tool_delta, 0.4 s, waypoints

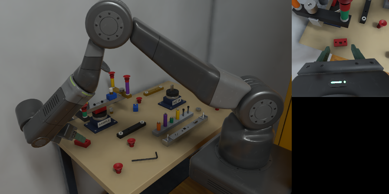R -276 520 734, 27 77 58, 91 -1 -41, 70. Base. Camera 1380, -1 44 90, 100 2 0

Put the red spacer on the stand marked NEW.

R500500547499500502500 B500500500
